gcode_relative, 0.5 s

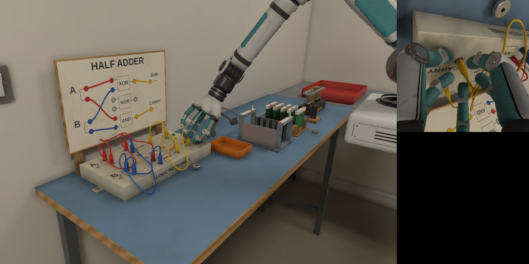R 618 283 76, 29 48 -83, 51 65 56, 44, tips 0 -35 146, 21 -7 146, 16 23 147, -16 23 147, -21 -7 146. Base. Camera 33 1022 440, 56 -75 -35, -80 -60 1

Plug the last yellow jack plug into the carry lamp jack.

G91 G1 X-0.4 Y0.9 Z18.1 A-1.4 B1.0 C0.5 S64.2
M100 (thumb) 0.0 -4.4 -0.1
M100 (index) 18.6 -6.5 -0.1
M100 (middle) 7.4 10.3 -0.4
M100 (ring) -8.3 10.5 -0.2
M100 (little) -19.2 -6.7 0.3
